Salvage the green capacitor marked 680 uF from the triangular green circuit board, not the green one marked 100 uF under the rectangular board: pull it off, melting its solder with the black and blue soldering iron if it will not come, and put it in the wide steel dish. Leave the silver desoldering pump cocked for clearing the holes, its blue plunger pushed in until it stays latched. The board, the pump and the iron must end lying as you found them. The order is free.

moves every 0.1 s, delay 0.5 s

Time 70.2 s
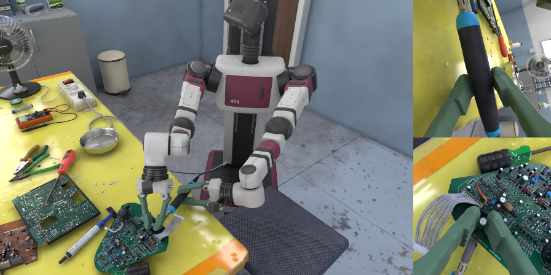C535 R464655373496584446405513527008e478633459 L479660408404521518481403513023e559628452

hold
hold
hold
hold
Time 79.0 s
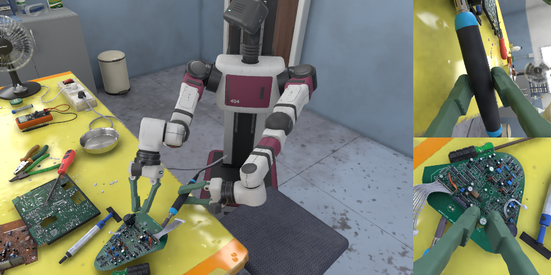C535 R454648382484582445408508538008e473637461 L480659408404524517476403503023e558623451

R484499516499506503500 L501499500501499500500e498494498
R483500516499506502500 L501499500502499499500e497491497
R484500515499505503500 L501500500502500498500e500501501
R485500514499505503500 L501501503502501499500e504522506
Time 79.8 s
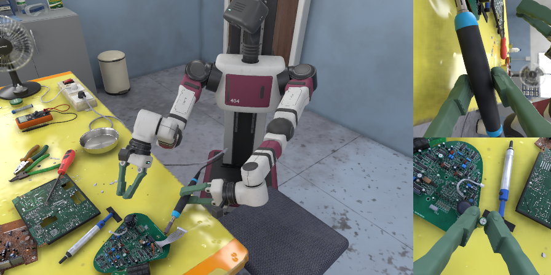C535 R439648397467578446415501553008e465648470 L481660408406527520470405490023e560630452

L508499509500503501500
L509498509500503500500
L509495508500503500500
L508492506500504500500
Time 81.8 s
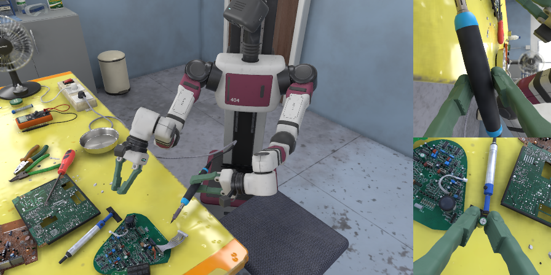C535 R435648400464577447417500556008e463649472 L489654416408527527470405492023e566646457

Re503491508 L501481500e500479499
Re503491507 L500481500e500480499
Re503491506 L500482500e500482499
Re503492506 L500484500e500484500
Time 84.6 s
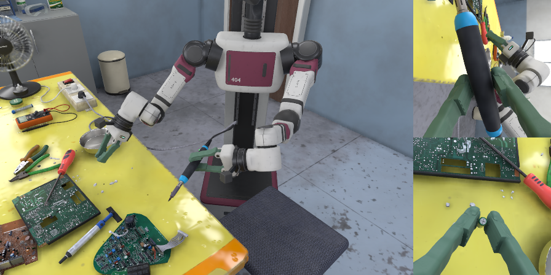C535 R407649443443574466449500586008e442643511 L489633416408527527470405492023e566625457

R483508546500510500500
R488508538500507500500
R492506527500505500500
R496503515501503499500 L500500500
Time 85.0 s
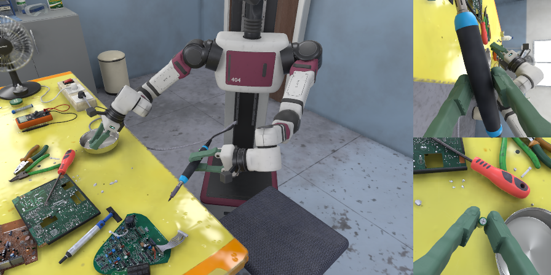C535 R395650463437574477467501594008e429632533 L489633416408527527470405492023e566625457

hold
hold
R499509502
R498518505
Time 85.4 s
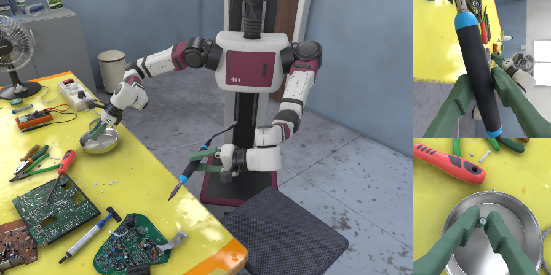C535 R390653479434574484477501597008e423616548 L489633416408527527470405492023e566625457

R498518504
R499514502
R501511501
R501509501499500500514
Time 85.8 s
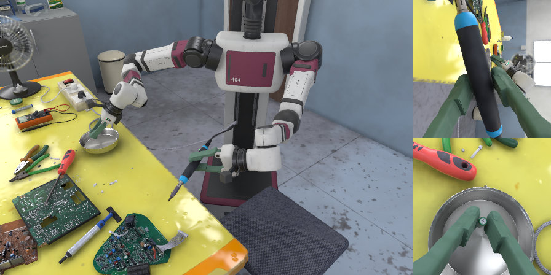C535 R389654481435574486478500598008e421609550 L489633416408527527470405492023e566625457

R500506501
hold
hold
hold
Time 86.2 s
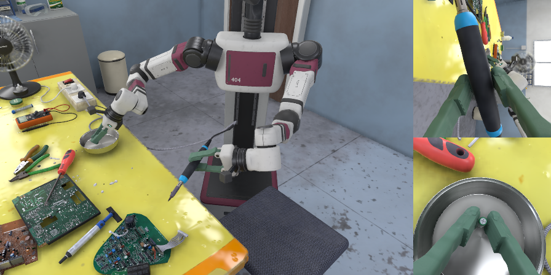C535 R389662483435575486478500598008e426621552 L489633416408527527470405492023e566625457

hold
hold
hold
R501487498
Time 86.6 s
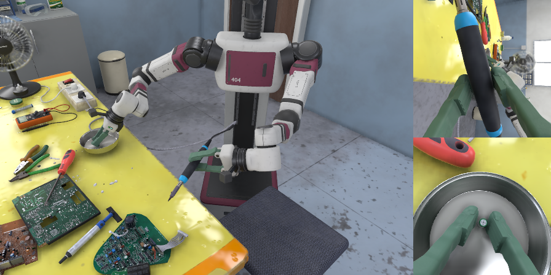C535 R389664483435575485478501598016e428625552 L489633416408527527470405492023e566625457

R503474494
R505470489500499501500
R507472482500497501514
R510477470500495502500
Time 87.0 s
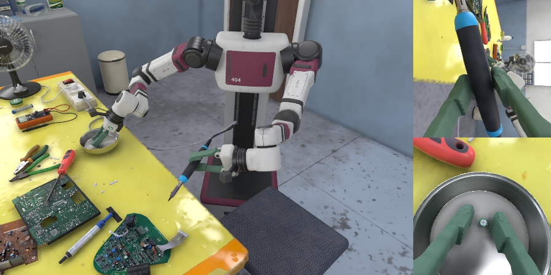C535 R389664483435575485478501598022e428625552 L489633416408527527470405492023e566625457

R515481459499492502500 L500499499
R519483455498490501500 L498496496501499501500
R523483457497490500500 L496492493502498503500
R529484465494491496500 L496489492502497504500
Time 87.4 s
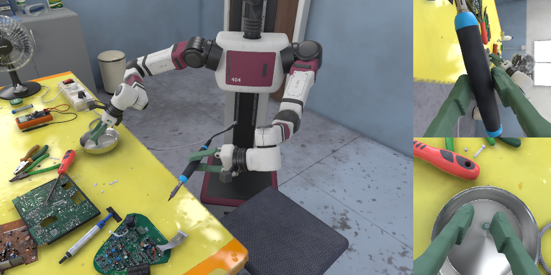C535 R390654479434574484477501597022e423615550 L489633416408527527470405492023e566625457

R535485473491492492500 L496490491501497503500
R538486479490493489500 L495490492501497503500
R539487481489493487500 L494489492502497504500
R538487481489493487500 L495490491502497504500
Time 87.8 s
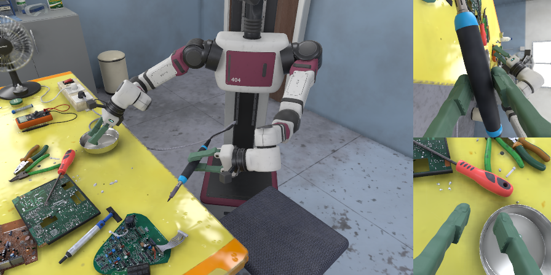C535 R397645461436572474465502594035e426628534 L488632415407526526471405491023e566624457

R538486481489492487500 L495490491501497503500
R539486481489492487500 L495490491501497503500
R540486481489493486500 L496490492502497503500
R540486481490493486500 L496490492502497504500
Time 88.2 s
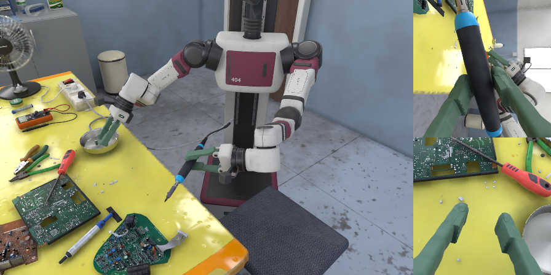C535 R415638449452575456455522587036e429632522 L486627410404519522478403487023e566620454

R539486481490492487500 L496492492501497503500
R539486481489492487500 L497494495
R539486481489493487500
R539486482489493487500
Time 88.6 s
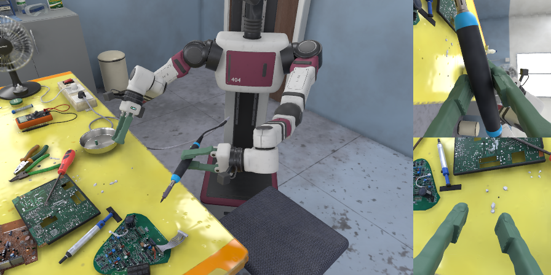C535 R429632441469574441452542577036e429630519 L483623407403514519483403485023e565616453

R539485482489493487500
R539485482489493487500
R538485482489493488500
R537485483490493488500
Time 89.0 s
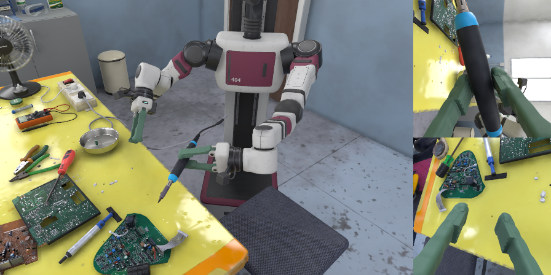C535 R448625432492566426456565562036e435635510 L482620404402511516486402483023e564612451

R535485484491493489500
R528488488492495491500
R519492491494496493500
R510496496
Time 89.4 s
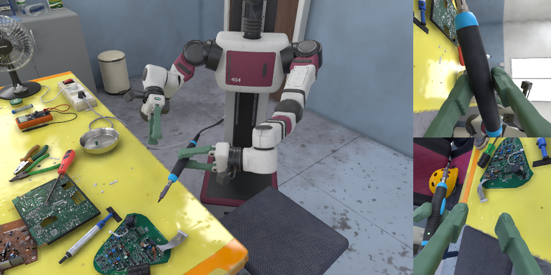C535 R463620424510554417463580548036e443640503 L482620404402511516486402483023e564612451

hold
R500500501499500500500
hold
R500500500
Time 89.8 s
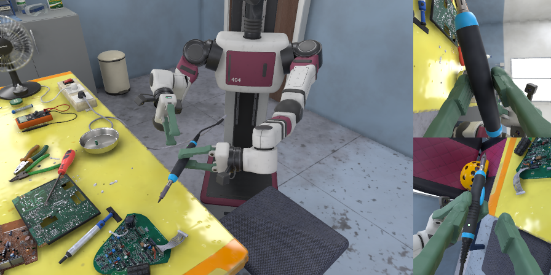C535 R477614417526540412473590533036e458646494 L482620404402511516486402483023e564612451

hold
hold
L501500500
L500501501
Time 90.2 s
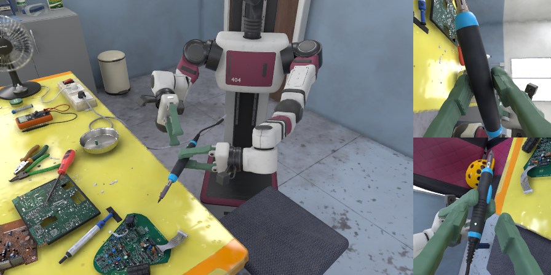C535 R478614417527539412473591532036e459647494 L482620404402511516486402483023e564612451

hold
hold
hold
R509504497500500500497
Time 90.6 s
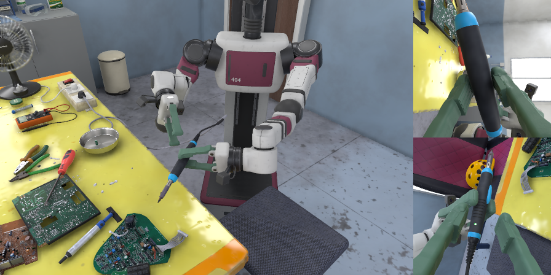C535 R478614417527539412473591532036e459647494 L482620404402511516486402483023e564612451

R518507494
R521507493
R518507494
R515506496
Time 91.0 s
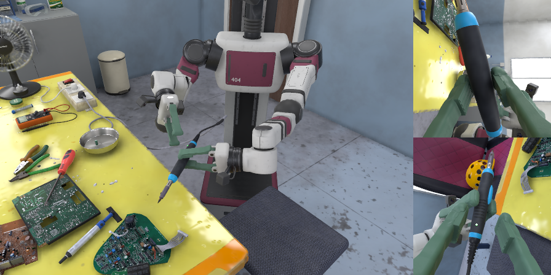C535 R478614417527539412473591532036e459647494 L482621405402511516486402483023e564612452

R512505497
R507503498
hold
R500499500
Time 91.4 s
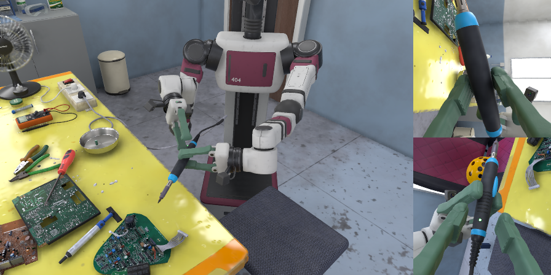C535 R486617414527539412473591532036e477650490 L482621404402511516486402483023e564612452

R500499500500500500467
hold
hold
hold
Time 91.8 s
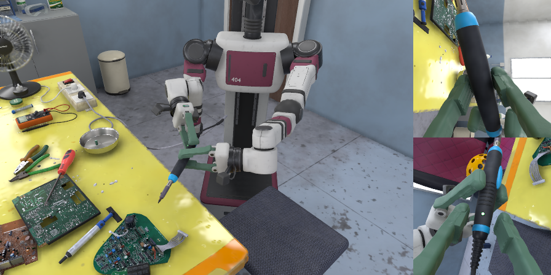C535 R489618413527539412473591532033e485651489 L482621404402511516486402483023e564612452

hold
hold
hold
L501500500500500501500
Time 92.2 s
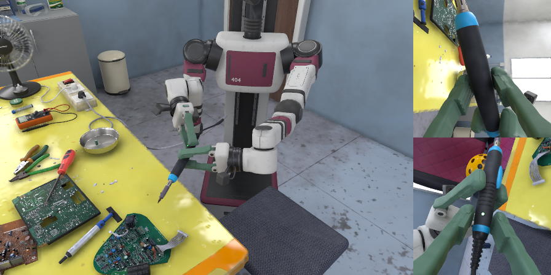C535 R489618413526539412473591532020e485651489 L482620405402511516486402483023e564612452

hold
hold
hold
hold
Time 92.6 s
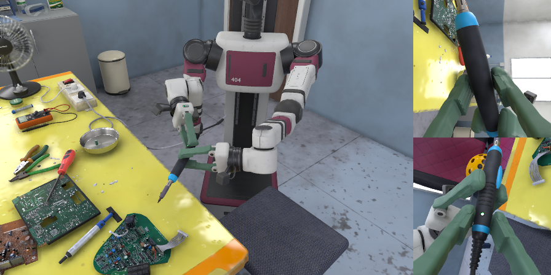C535 R489618413526539412473591532019e485651489 L482621405402511516486403483023e564612452

hold
R500498502
hold
L500500500500500500500
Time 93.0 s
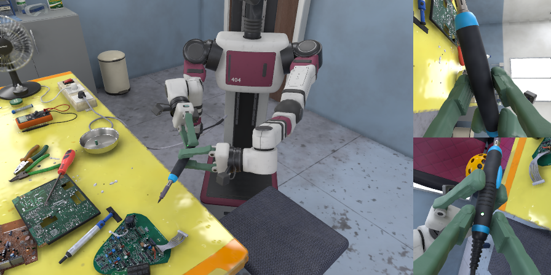C535 R489618413526539412473591532019e485651489 L482621404402510516487402482023e564612452

R500498501
hold
L501501500500500500519
hold
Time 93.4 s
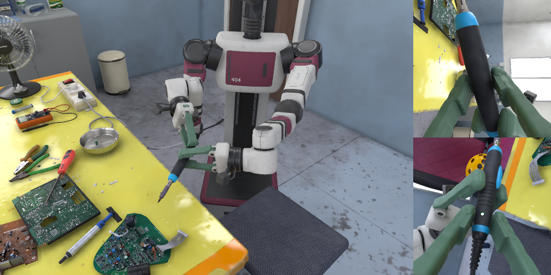C535 R489618413526539412473591532019e485651489 L482620405402510516487402482023e564612452

hold
hold
hold
hold
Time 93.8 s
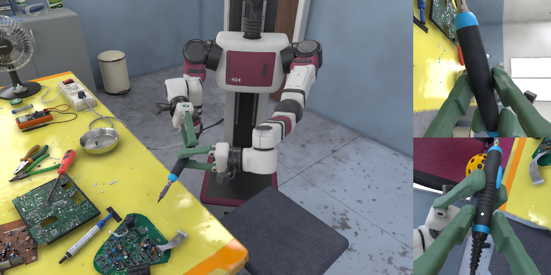C535 R489618413526539412473591532019e485651489 L482620405402511516486403482023e564612451

L501499499
L510499496
L519498493
L524498492
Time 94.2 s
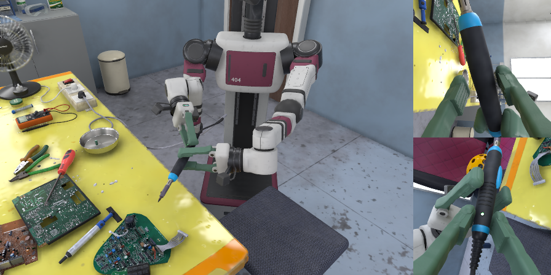C535 R489618413527539412473591532019e485651489 L482621404402511516486403482042e564612451

R499500500 L526498493500499501540
R492502498502503503500 L529499496500498500540
R485505495505506506500 L533498499500497500540
R478508492507508509500 L537498502500495501540
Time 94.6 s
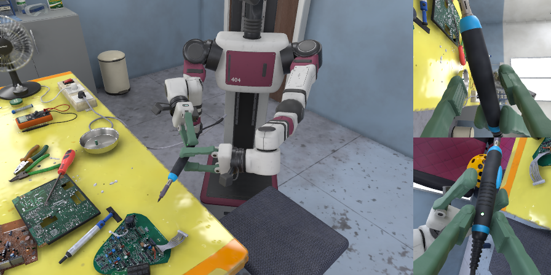C535 R489618413527539412473591532019e484651489 L486620403402511516486403482042e567612450

R474510491508510511500 L539498505500494501540
R472509490508511511500 L539498507500494500540
R472509491508511511500 L539498507500494500534
R471510491508511512500 L540498506500494501500
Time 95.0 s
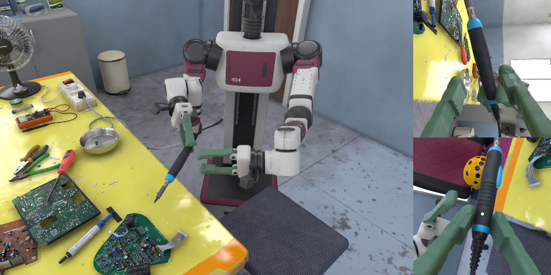C535 R486619412521543412471588536019e483650488 L499620400401511513487403482049e576621451

R471510491508510512500 L540498505500495501500
R472509491509510512500 L539498506500495501500
R472509491509511511500 L538498506500495501500
R472509491508511511500 L531498505500495501500
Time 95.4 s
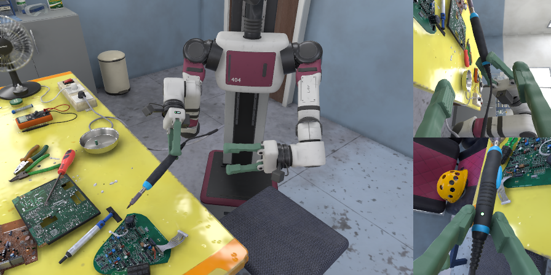C535 R475623408503554416465579550019e482647484 L515619402401511504488403481079e585632456

R471509491508511512500 L523498503500497501500
R471509491508510512500 L512499502
R472510491508510512500 L503500500500500500500
R472512491508510512500
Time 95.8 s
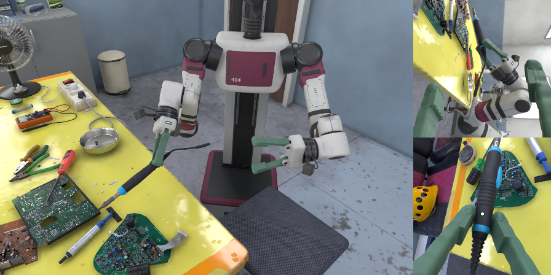C535 R461628404478565427461563568019e480642479 L534618405401511494490402480100e604639463

R472515491508510511500
R474519492507509510500
R476521492505508509500
R478523493505507508500
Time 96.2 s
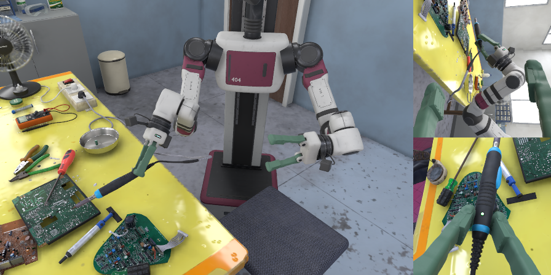C535 R448633400456568441464546581019e479638475 L540618406401511491491402480100e611639465

R479523493505506508500
R482520494505505507500
R486516495504504505500
R492508497502503503500
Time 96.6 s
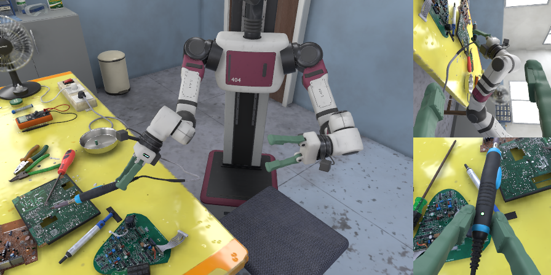C535 R438640397440566455469533589019e479635472 L540618406401511491491402480100e611639465

R497502500500501501500
hold
hold
hold
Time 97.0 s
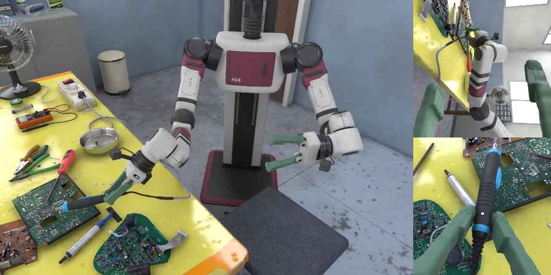C535 R428650393429562467475521594019e478630469 L540618406401511491491402480100e611639465

hold
R501500499
R501500498
hold
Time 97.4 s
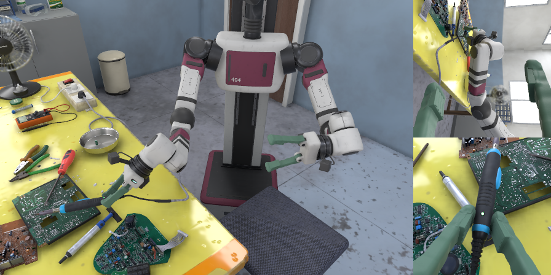C535 R428651393428562468476521595019e478630469 L540618406401511491491402480100e611639465

hold
hold
R500509501
R500519501
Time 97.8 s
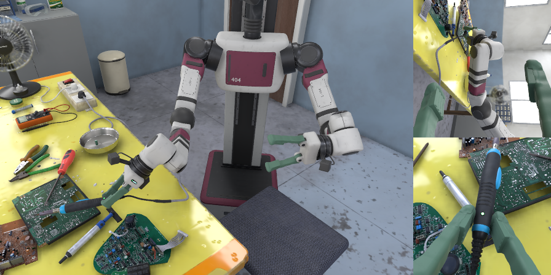C535 R428651393428562468476521595019e478629468 L540618406401511491491402480100e611639465

R500520501
R500515501
R501512501
R501509500500500500511
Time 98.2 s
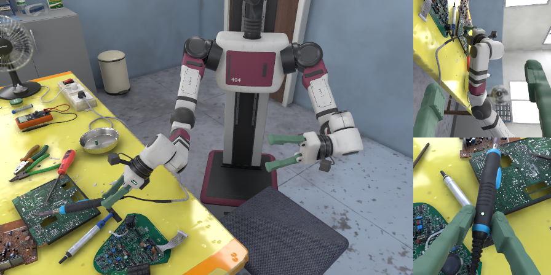C535 R428651393428562468476521595019e478629468 L540618406401511491491402480100e611639465

R500505500
hold
hold
hold
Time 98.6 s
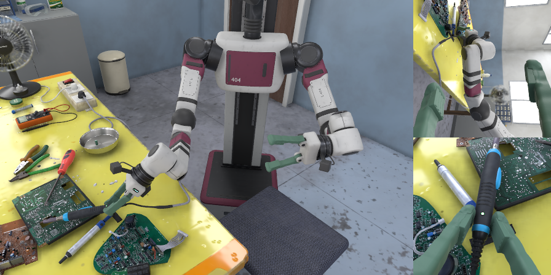C535 R428660393428562468476521595019e479631469 L540618406401511491491402480100e611639465

hold
hold
hold
R500489500
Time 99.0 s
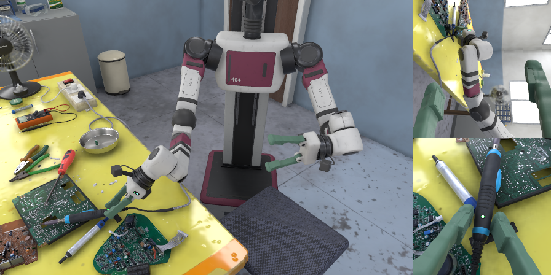C535 R428661393428562468476521595027e479631469 L540618406401511491491402480100e611639465

R501477500
R501471503500499501500
R503471507501497501540
R506471517504494502540
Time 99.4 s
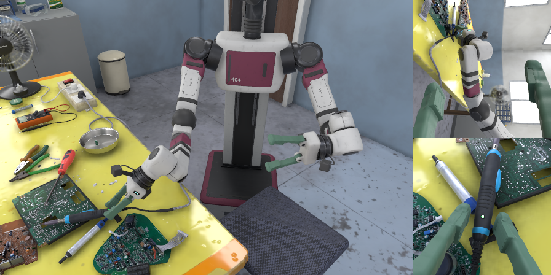C535 R428661393428562468476521595030e479631469 L540618406401511491491402480100e611639465

R509470527506492503540
R511470533507490504540
R512470534507489504540
R513471533507489504540
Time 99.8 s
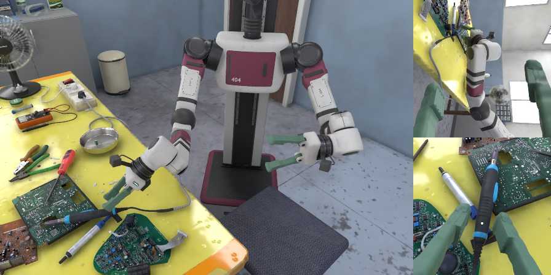C535 R429650394429561466473521594030e478632470 L540618406401511491491402480100e611639465

R512473531507490504540
R509479525506493503537
R506486517505495502500
R503493509
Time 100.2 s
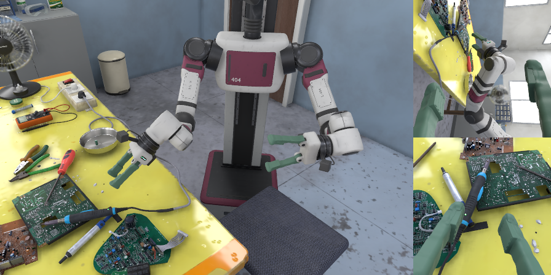C535 R433636408431561461458511590054e478639476 L540618406401511491491402480100e611639465

hold
hold
hold
hold
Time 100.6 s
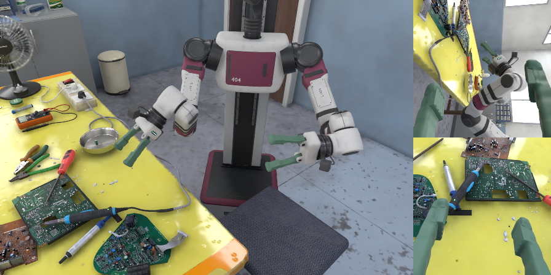C535 R438627419433561457447501585090e479641478 L540618406401511491491402480100e611639465

hold
hold
hold
hold
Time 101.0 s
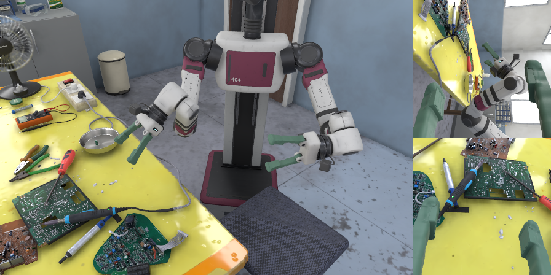C535 R438627419433561458447500585100e479641478 L540618406401511491491402480100e611639465

hold
hold
hold
hold
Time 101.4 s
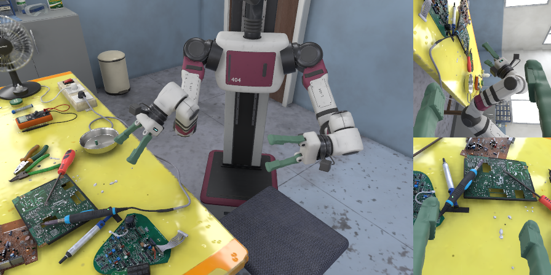C535 R438627419433562458447500585100e479641478 L540618406401511491491402480100e611639465

hold
hold
hold
hold
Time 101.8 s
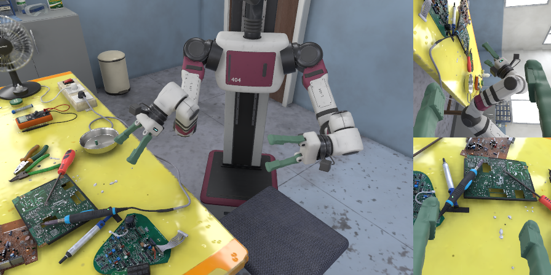C535 R438627419433562458447500585100e479641478 L540618406401511491491402480100e611639465

hold
hold
hold
hold
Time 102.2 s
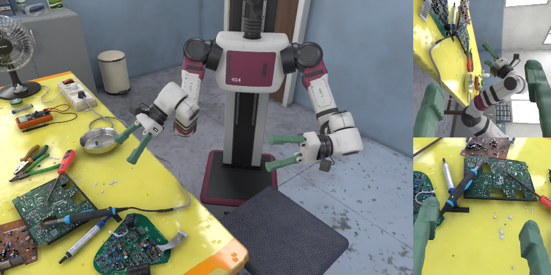C535 R438627419433562458447500585100e479641478 L540618406401511491491402480100e611639465

done
